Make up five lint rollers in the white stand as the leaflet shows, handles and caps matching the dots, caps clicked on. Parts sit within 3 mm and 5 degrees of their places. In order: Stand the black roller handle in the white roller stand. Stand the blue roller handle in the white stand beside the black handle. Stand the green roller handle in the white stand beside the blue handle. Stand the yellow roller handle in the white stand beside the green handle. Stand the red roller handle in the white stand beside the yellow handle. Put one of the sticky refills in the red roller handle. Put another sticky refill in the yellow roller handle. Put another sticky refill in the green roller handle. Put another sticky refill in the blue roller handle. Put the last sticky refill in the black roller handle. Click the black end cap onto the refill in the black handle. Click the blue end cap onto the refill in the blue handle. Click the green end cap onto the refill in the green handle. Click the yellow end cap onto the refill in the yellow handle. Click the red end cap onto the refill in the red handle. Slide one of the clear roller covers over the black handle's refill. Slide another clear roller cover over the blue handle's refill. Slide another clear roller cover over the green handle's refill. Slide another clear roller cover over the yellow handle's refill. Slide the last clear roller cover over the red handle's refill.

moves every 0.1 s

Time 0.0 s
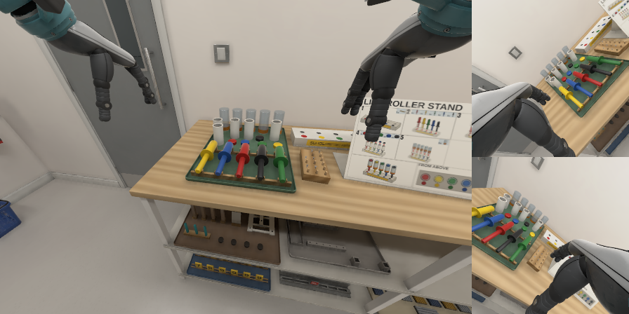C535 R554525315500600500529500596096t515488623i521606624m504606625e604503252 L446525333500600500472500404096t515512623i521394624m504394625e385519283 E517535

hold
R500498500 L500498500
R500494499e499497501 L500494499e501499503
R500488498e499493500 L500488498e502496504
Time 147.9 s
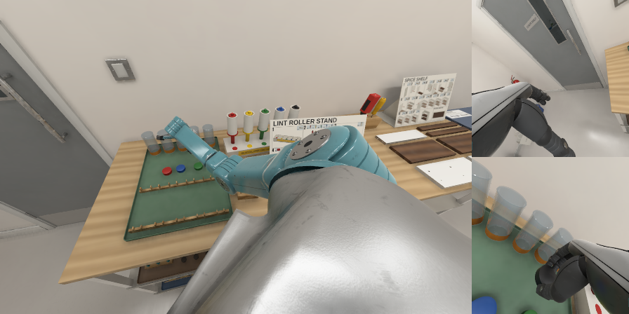C546 R446631396500600501509499600034t515522624i521570625m504571625e499594323 L368522214500600500585500447096t515512623i521394624m504394625e400526152 E442546

R509447509499500500500
R515450515
R520455520
R526461525
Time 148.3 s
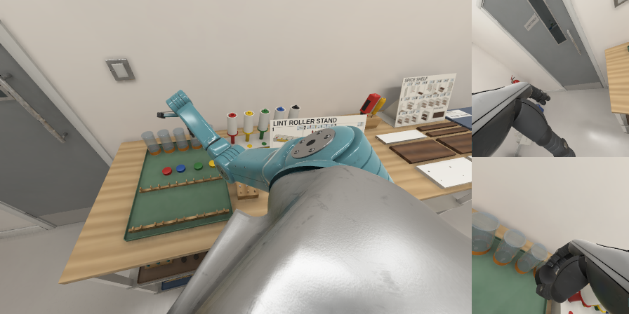C546 R453610403500600500509500600034t515522624i521570625m504571625e500589329 L368522214500600500585500447096t515512623i521394624m504394625e400526152 E442546

R530466529
R534473533
R536479535
R537485536
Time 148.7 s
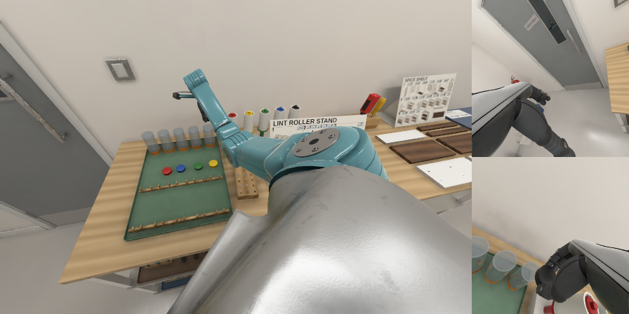C546 R468600417500600500509500600034t515522624i521570625m504571625e504582338 L368522214500600500585500447096t515512623i521394624m504394625e400526152 E442546

R538488537
R540489536
R542490533
R544490530
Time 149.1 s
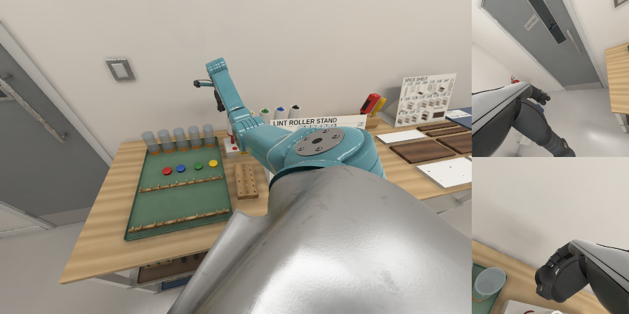C546 R485595432500600500509500600034t515522624i521570625m504571625e512574346 L368522214500600500585500447096t515512623i521394624m504394625e400526152 E442546

R546490527
R549490523501500500500
R550491519
R552490515
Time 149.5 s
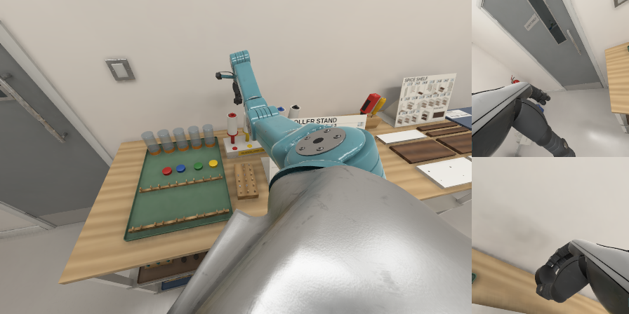C546 R506591441500600500509500600034t515522624i521570625m504571625e521568351 L368522214500600500585500447096t515512623i521394624m504394625e400526152 E442546

R553490510
R553490505
R553490501
R553491497
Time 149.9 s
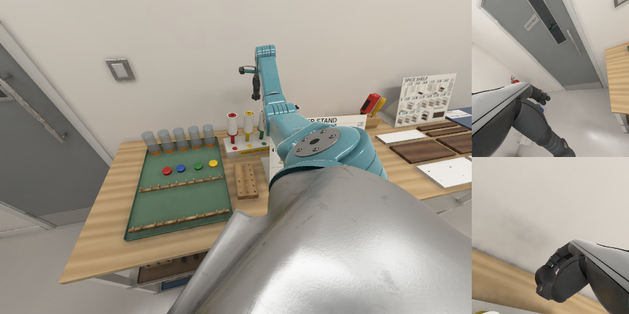C546 R526587443500600500509500600034t515522624i521570625m504571625e533566352 L368522214500600500585500447096t515512623i521394624m504394625e400526152 E442546

R553491494
R553491491t504533489
R553492490
R553495490
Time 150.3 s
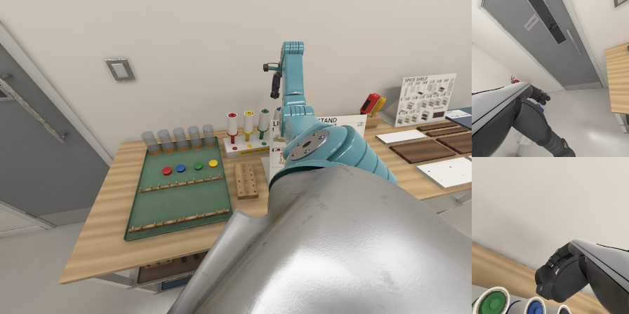C546 R552584440500600501509499600034t515522624i521570626m504571625e546567351 L368522214500600500585500447096t515512623i521394624m504394625e400526152 E442546

R553497490
R553502490
R549507490
R535513493
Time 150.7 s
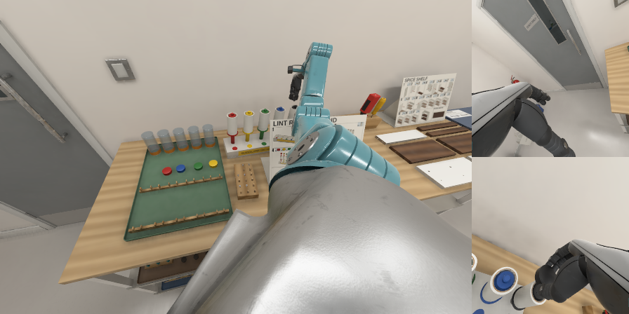C546 R573585436499600501509500600034t515522624i521570626m504571625e555566349 L368522214500600500585500447096t515512623i521394624m504394625e400526152 E442546

R520517496
R508512498
hold
hold
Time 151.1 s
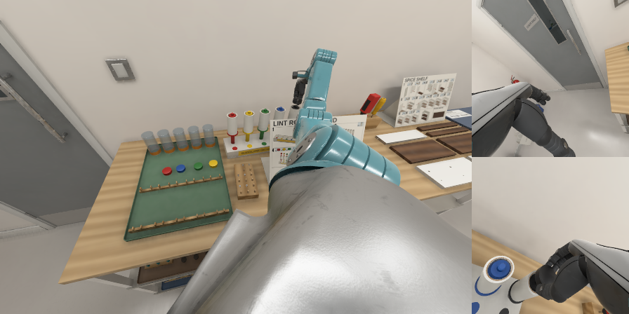C546 R576589435500600500509500600034t516522624i521570626m504571625e557568347 L368522214500600500585500447096t515512623i521394624m504394625e400526152 E442546

R499501500
R499503500501500499500
R499505500502500499500
R500505499502500499500
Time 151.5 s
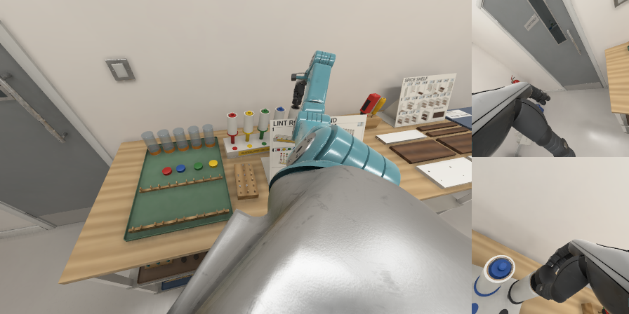C546 R576590435501600502509498600034t516522624i521571626m504571625e556569347 L368522214500600500585500447096t515512623i521394624m504394625e400526152 E442546

R500506499
R500506499501500500500
R500506500501500500500
R500506500
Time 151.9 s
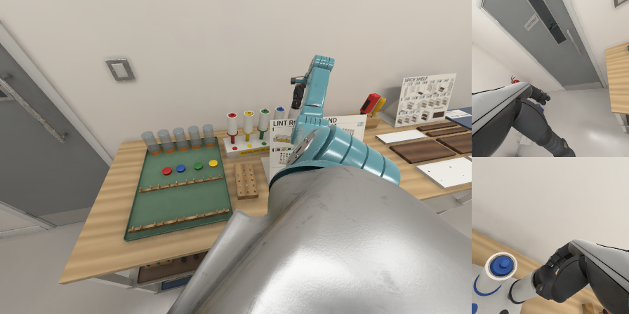C546 R576593435501600503509496600034t516522624i521571626m504571625e555572346 L368522214500600500585500447096t515512623i521394624m504394625e400526152 E442546

R500506500
R500506500
R500505500
R500505500
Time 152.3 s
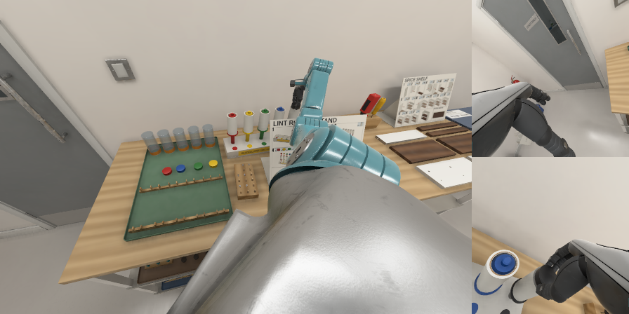C546 R576595435501600504509496600034t515522624i521570626m504571625e555573345 L368522214500600500585500447096t515512623i521394624m504394625e400526152 E442546

R500506500
R500508500
R500511500
R500513500
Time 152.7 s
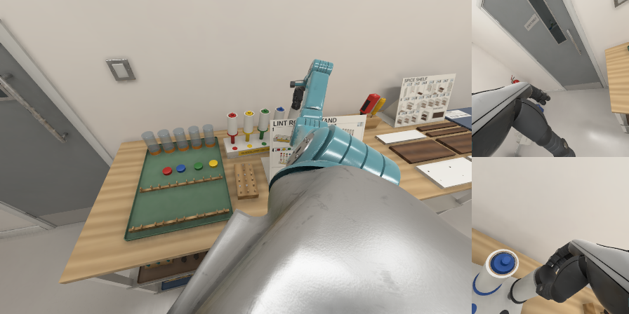C546 R577595435502600505509495599034t515522624i521571625m504571625e555574346 L368522214500600500585500447096t515512623i521394624m504394625e400526153 E442546

R499515500
R499517500
R499517500
hold
R498517500
hold
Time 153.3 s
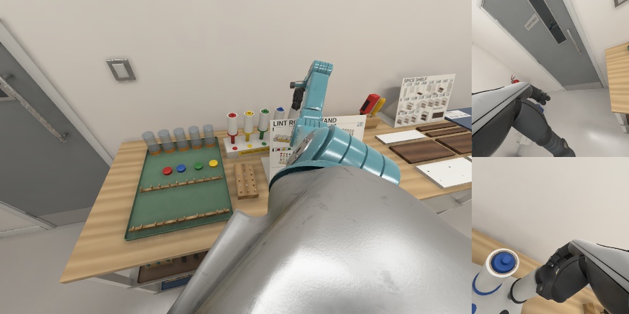C546 R577596435502600505509495599033t516522624i521571625m504571625e555574346 L368523214500600500585500447096t515512623i521394624m504394625e400526153 E442546

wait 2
R499513501
R499508501
R499504501
R499501500t502525493i499482495m500492497
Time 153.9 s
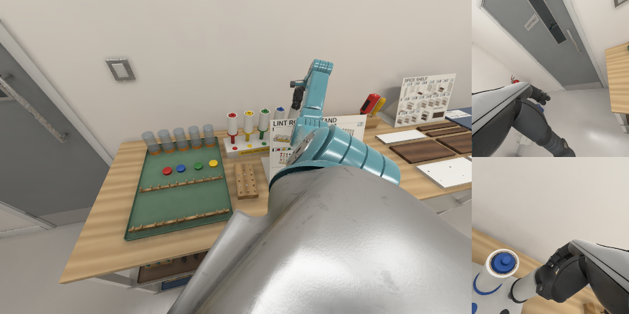C546 R577595435502600504509496599034t516522624i521571626m504571625e555573345 L368522214500600500585500447096t515512623i521394624m504394625e400526152 E442546

R499500500t500509498i500494499m500497499
Rt500499500i500501500m500501500
Rt500499500i500501500
Rt500499500i500502500m500502500
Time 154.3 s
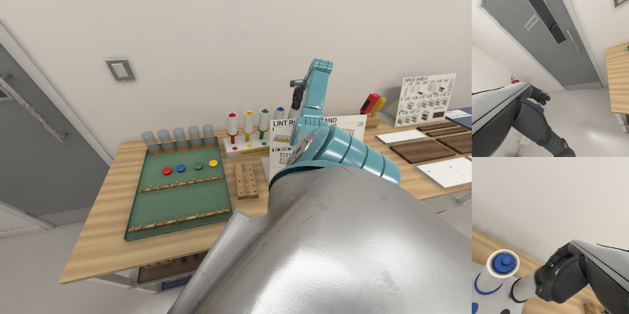C546 R576595435501600503509497600038t515519624i521572626m504572625e555573345 L368522214500600500585500447096t515512623i521394624m504394625e400526152 E442546

Rt500499500i500502500m500502500
Rt500495500i500506500m500506500
Rt500492500i500508500m500508500
Rt500495500i500506500m500506500
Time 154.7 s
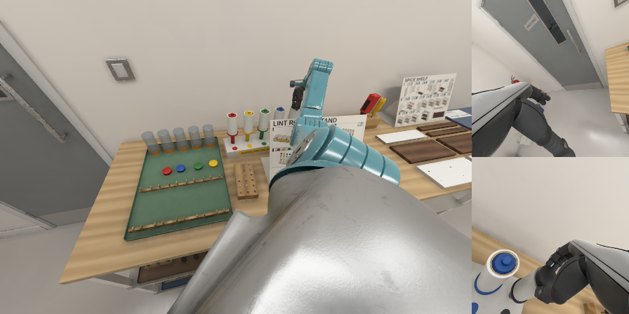C546 R576595435501600503509497600048t515515624i521578626m504578625e555573345 L368522214500600500585500447096t515512623i521394624m504394625e400526152 E442546

hold
hold
hold
hold
R500487499
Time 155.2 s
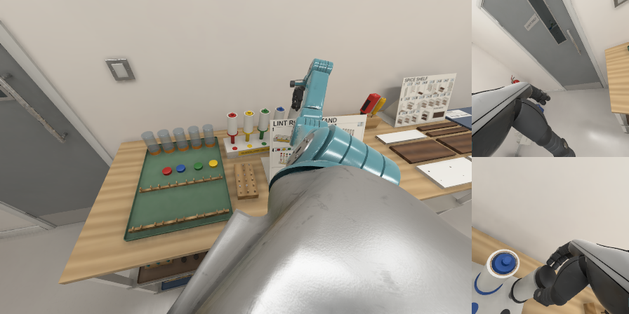C546 R576595435501600503509497600053t515513624i521581626m504581625e555573345 L368522214500600500585500447096t515512623i521394624m504394625e400526152 E442546

R499472499
R493459499
R484454499500499500500
R470459500
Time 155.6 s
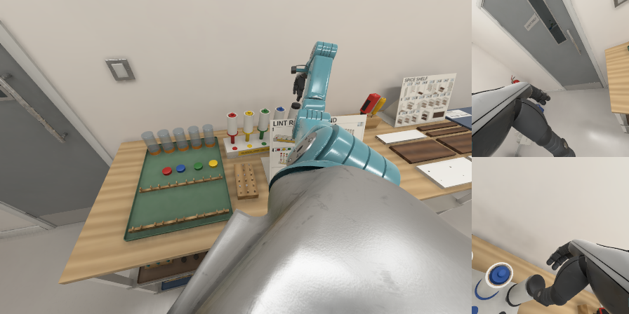C546 R574583434502600504509496600053t515513624i521581626m504581625e556567348 L368522214500600500585500447096t515512623i521394624m504394625e400526152 E442546

R458471501500499500500
R449486502
R445496503499498501500
R444504503
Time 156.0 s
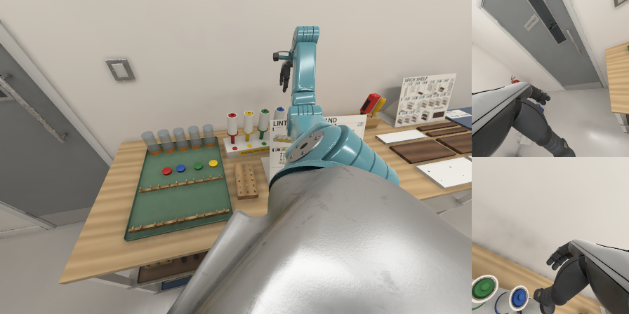C546 R553572435502600503507497600053t515513624i521581626m504581625e550566350 L368522214500600500585500447096t515512623i521394624m504394625e400526152 E442546

R445509503500498501500
R445514503500498501500
R445515503500498501500
R446516501500498500500
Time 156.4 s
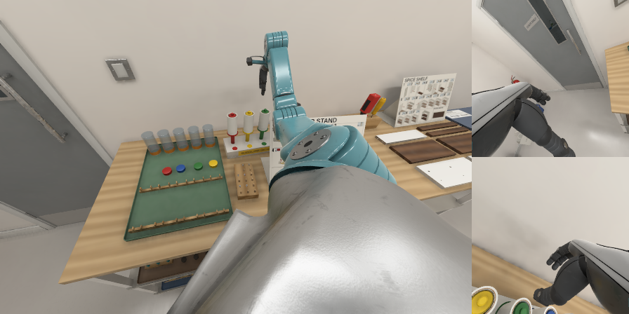C546 R529577436501600503505497600053t515513624i521581626m504581625e540569351 L368522214500600500585500447096t515512623i521394624m504394625e400526152 E442546

R446517498500498500500
R447517494500498501500
R448517491499498501500
R448517488
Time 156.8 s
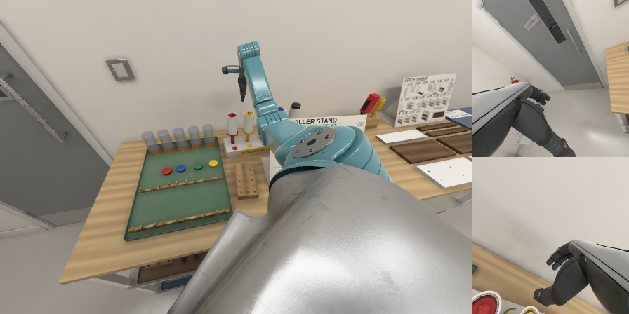C546 R509583434501600503502497600053t515513624i521581626m504581625e528572350 L368522214500600500585500447096t515512623i521394624m504394625e400526152 E442546

R449518485500498500500
R450517481500498500500
R452517477
R453517474500498500500
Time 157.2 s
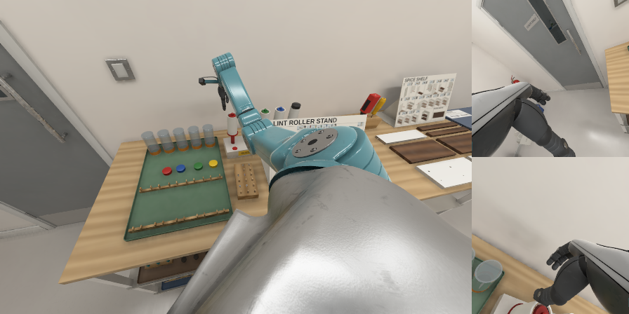C546 R485591426501600502500498600053t515513624i521581626m504581625e518578345 L368522214500600500585500447096t515512623i521394624m504394625e400526152 E442546

R455518471
R457517468499498501500
R458517466t500499500m500501500
R461517464499499500500
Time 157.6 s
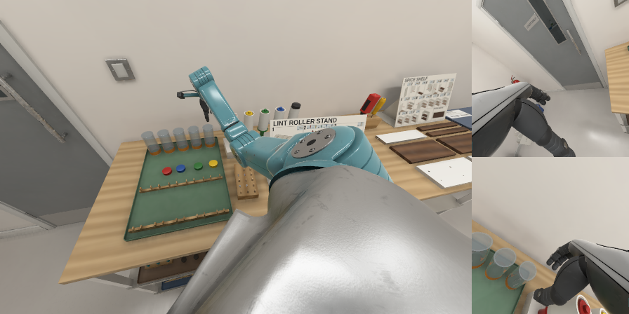C546 R469598414500600502498498600053t515513624i521581626m504581625e510584338 L368522214500600500585500447096t515512623i521394624m504394625e400526152 E442546

R462517463499498500500
R463518462
R464521462500498500500
R465524464500498500500
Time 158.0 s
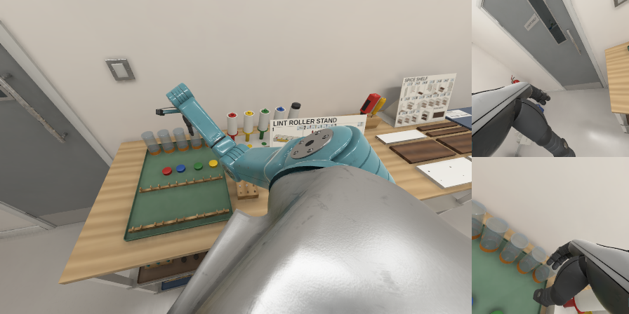C546 R452605398500600501496499600054t515512624i521581626m504581625e503590329 L368522214500600500585500447096t515512623i521394624m504394625e400526152 E442546

R466527465i500501500
R468533467499499500500
R471537470499498500500e496507486
R477543476e502506492
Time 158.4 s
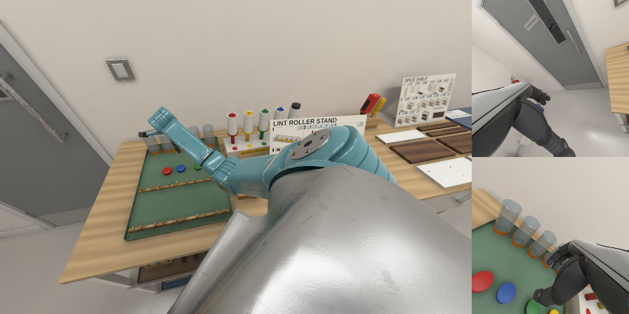C546 R437620382501600501493499600054t515512624i521581626m504581625e498595321 L368522214500600500585500447096t515512623i521394624m504394625e400526152 E442546

R483546482e504506495
R490541489e504505498
R496530496e504503499
R500516499
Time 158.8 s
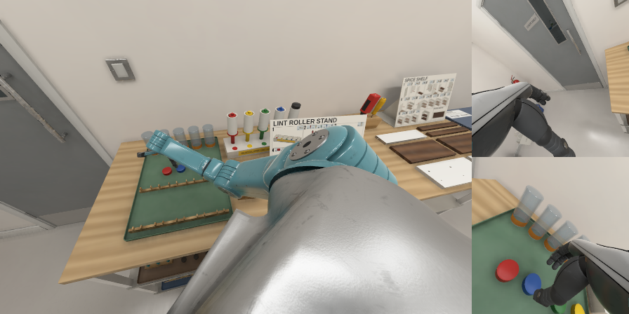C546 R432636377501600501492499600054t515512624i521582626m504581625e499596320 L368522214500600500585500447096t515512623i521394624m504394625e400526152 E442546

hold
R500500500
R500500500500499500500
hold
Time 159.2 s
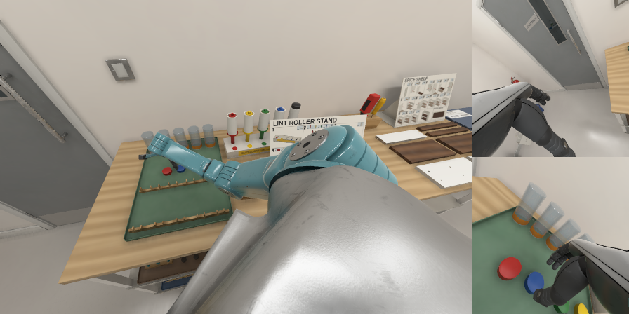C546 R432638377500600500491500600054t515512624i521582626m504581625e500597320 L368522214500600500585500447096t515512623i521394624m504394625e400526152 E442546

hold
R500512501
R500525501500501501500
R499527500
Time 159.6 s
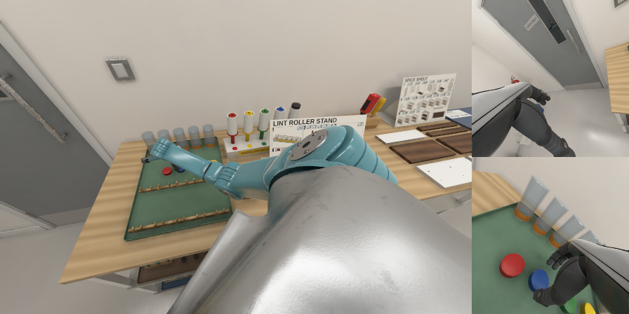C546 R432645377500600500492500600054t515512624i521582626m504581625e500597319 L368522214500600500585500447096t515512623i521394624m504394625e400526152 E442546

R499522500
R500512500
hold
R500500500
R500500500t500503500i500497500m500497500
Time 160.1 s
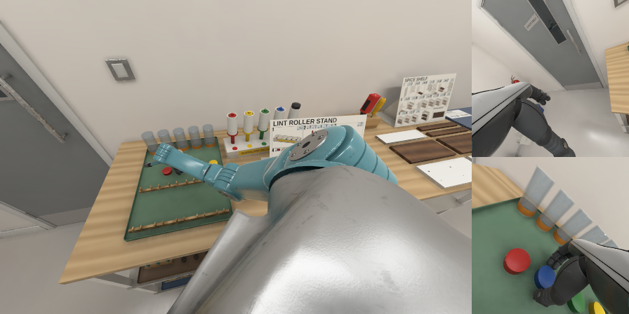C546 R432649377500600500492500600054t515512624i521582626m504581625e499597318 L368522214500600500585500447096t515512623i521394624m504394625e400526152 E442546

Rt500509500i500492500m500492500
Rt500512500i500488500m500488500
Rt500511500i500488500m500488500
Rt500505500i500493500m500495500
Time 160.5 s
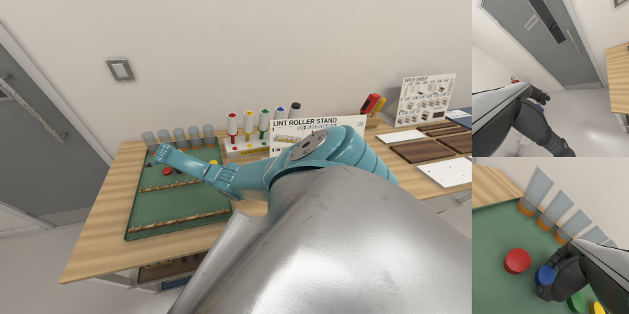C546 R432649377499600500492500600037t515520625i521572626m504572626e499597318 L368522214500600500585500447096t515512623i521394624m504394625e400526152 E442546

Rt501511498i500493498m501498499
Rt502524493i499486495m501495497
Rt503534488i499479493m501491496
Rt503532489m500490496
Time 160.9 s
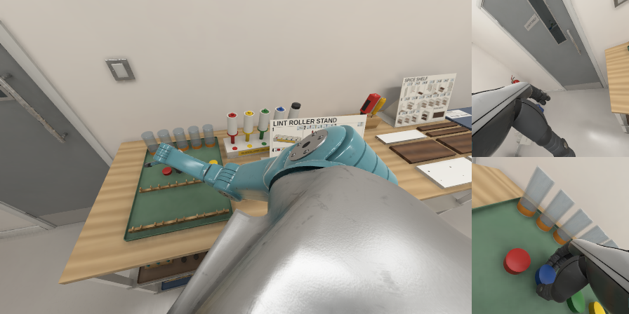C546 R432649377500600500492500600034t515522624i521571625m504572625e499597318 L368522214500600500585500447096t515512623i521394624m504394625e400526152 E442546

Rt503533489i499476493m500488496
Rt503532489
hold
hold
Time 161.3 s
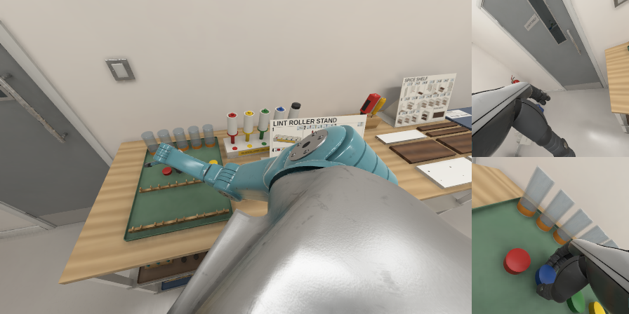C546 R432649377500600500492500600034t515522624i522571626m504571625e499597318 L368522214500600500585500447096t515512623i521394624m504394625e400526152 E442546

R500488500
R500474501
R502460502
R504452504
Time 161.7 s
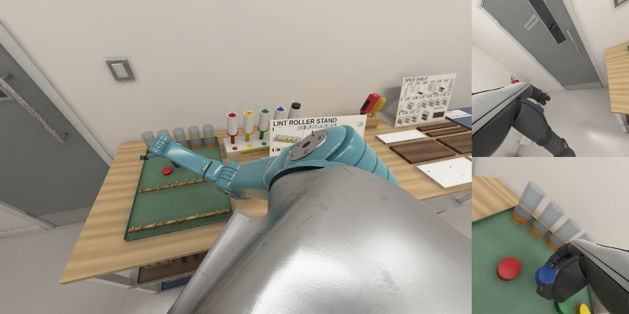C546 R432637378499600501492499600034t515522624i522571626m504571625e500597319 L368522214500600500585500447096t515512623i521394624m504394625e400526152 E442546

R507448508500501500500
R510449513
R514452517499502499500
R517455522e502483521
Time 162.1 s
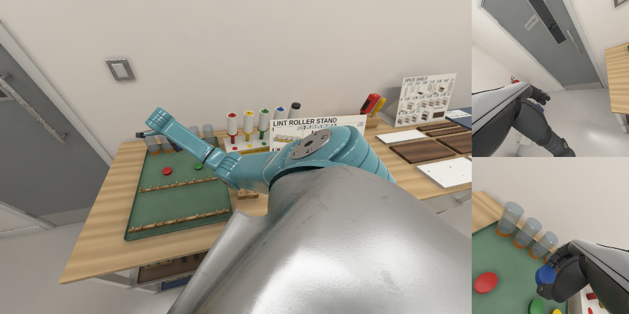C546 R437616383499600500494500600034t515522624i522571626m504571625e500593325 L368522214500600500585500447096t515512623i521394624m504394625e400526152 E442546

R522459527500502500500e507483523
R526465531500502500500
R529472535
R531477538500502500500t505533489
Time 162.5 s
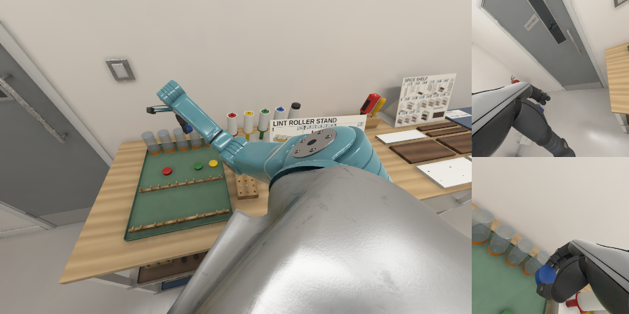C546 R447603395499600500496500600034t515522624i522571626m504571625e503586334 L368522214500600500585500447096t515512623i521394624m504394625e400526152 E442546

R533484540
R534488540500502500500
R536490539
R538490537501502500500
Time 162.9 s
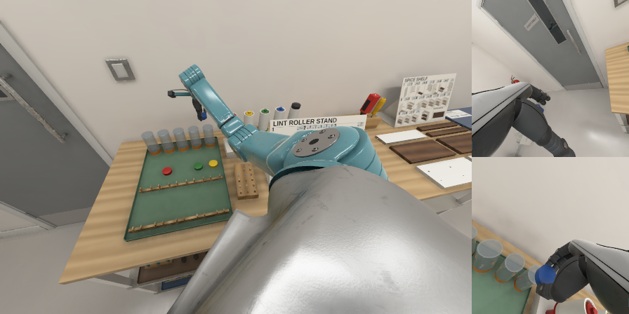C546 R463596414499600500499500600034t516522624i522571626m504571625e509580342 L368522214500600500585500447096t515512623i521394624m504394625e400526152 E442546

R540491534
R543491531500502500500
R545490527
R547490524500502500500
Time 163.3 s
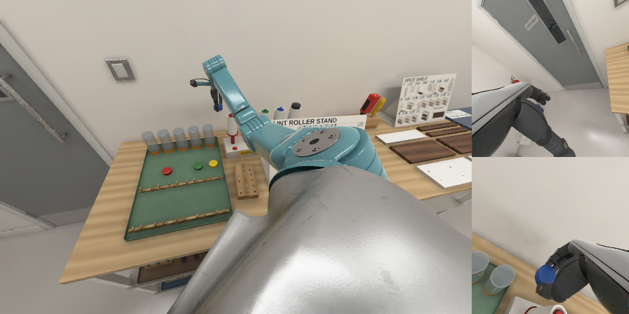C546 R482592427499600500502500600034t516522624i522571626m504571625e518575347 L368522214500600500585500447096t515512623i521394624m504394625e400526152 E442546

R549490520501502500500
R551491515501502500500
R552491510
R553491506500502500500
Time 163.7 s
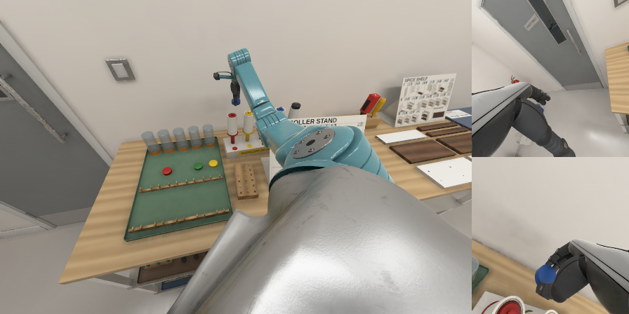C546 R504588433499600501504499600034t516522624i522571626m504571625e530573349 L368522214500600500585500447096t515512623i521394624m504394625e400526152 E442546

R553490502
R553491499500502500500
R553492498500502499500
R553493496499502499500
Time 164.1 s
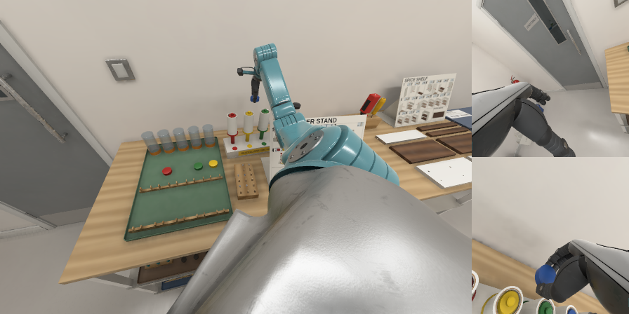C546 R526585433499600501507499600034t516522624i522571626m504571625e543573349 L368522214500600500585500447096t515512623i521394624m504394625e400526152 E442546

R554494495499502500500
R554497496500502500500
R553502496
R549507496
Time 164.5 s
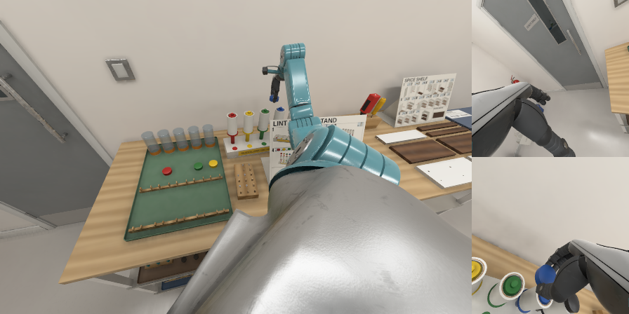C546 R549584431499600500509500600034t516522624i522571626m504571625e553574346 L368522214500600500585500447096t515512623i521394624m504394625e400526152 E442546

R535513497500501499500
R519517498
R507513499
hold
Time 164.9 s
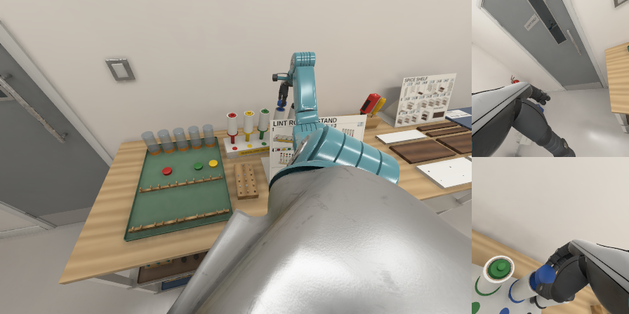C546 R557590430499600500509500600034t516522624i522571626m504571625e556577343 L368522214500600500585500447096t515512623i521394624m504394625e400526152 E442546

R500500500
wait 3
R500501500
R500504500500500501500
R500506500
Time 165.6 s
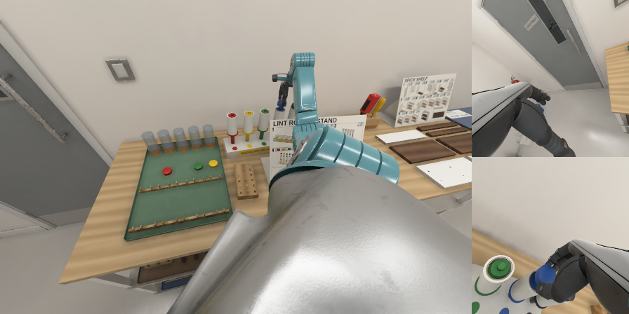C546 R557590430500600500509500600034t516522624i522571626m504571625e556577343 L368522214500600500585500447096t515512623i521394624m504394625e400526152 E442546

R500506500500500501500
R500506499500500501500
R499506499
R499506500
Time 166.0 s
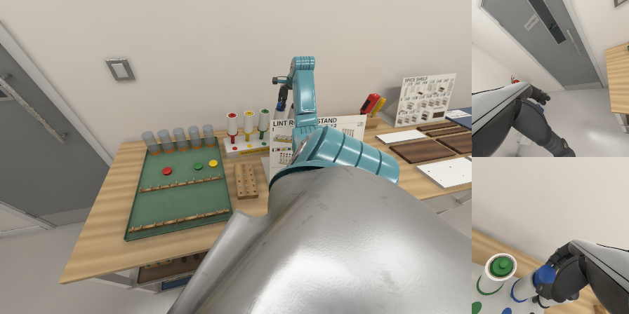C546 R556593430498600500509500600034t516522624i522571626m504571625e556578342 L368522214500600500585500447096t515512623i521394624m504394625e400526152 E442546

R500506500
R500506500
R500505500t503533488m501489497
R500506500
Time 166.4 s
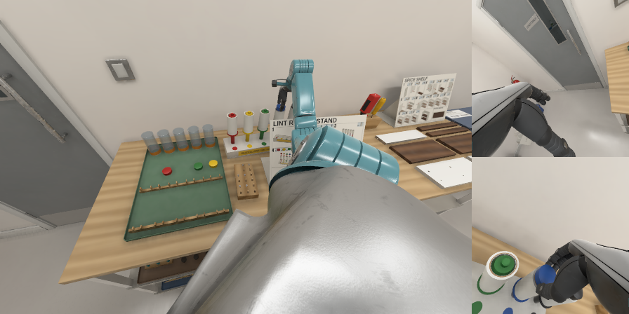C546 R556595430498600501509500600034t516522624i522571626m504571625e556580342 L368522214500600500585500447096t515512623i521394624m504394625e400526152 E442546

R500507500
R500509500
R500511500
R500513500499500501500
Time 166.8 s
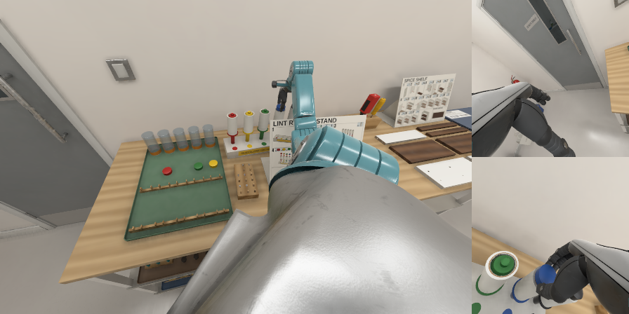C546 R557595430498600502509498600034t516522624i522571626m504571625e556580342 L368522214500600500585500447096t515512623i521394624m504394625e400526153 E442546

R499516499
R499518499
hold
R500517500
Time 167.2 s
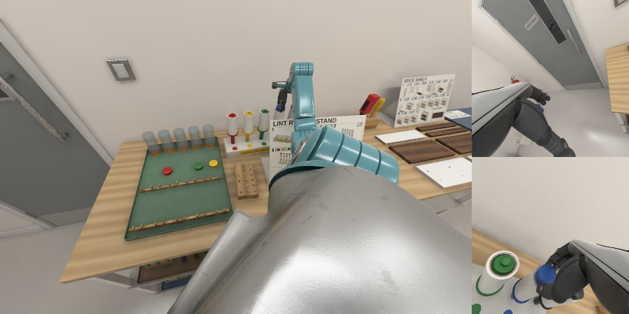C546 R557596431497600503510497599033t516522624i522571626m504571625e556581342 L368523214500600500585500447096t515512623i521394624m504394625e400526153 E442546

hold
hold
R499512500
R499508500
R500504501
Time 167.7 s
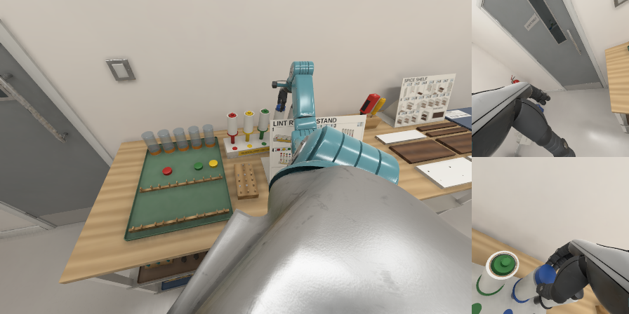C546 R557595430497600502510498600033t516522624i522571626m504571625e556580341 L368522214500600500585500447096t515512623i521394624m504394625e400526152 E442546

R500501500t502525493i499482495m500491498
R499500499t501509499i499494499m500497500
Rt500499500i500501500m500500499
Rm500501500
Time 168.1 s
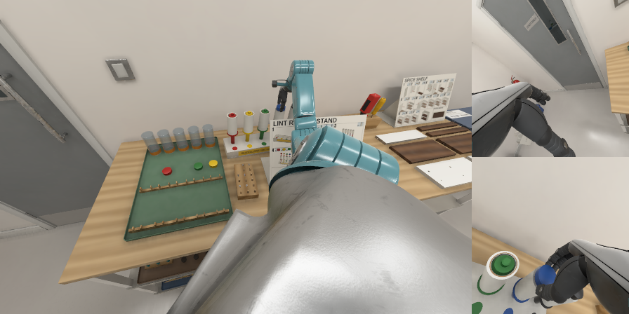C546 R556595430497600501510499600036t515520624i522572626m504571625e555580341 L368522214500600500585500447096t515512623i521394624m504394625e400526152 E442546

Rt500499500i500502500m500502500
Rt500499500i500502500m500502500
Rt500495500i500506500m500506500
Rt500493500i500507500m500508500
Rt500495500i499505500m500506500
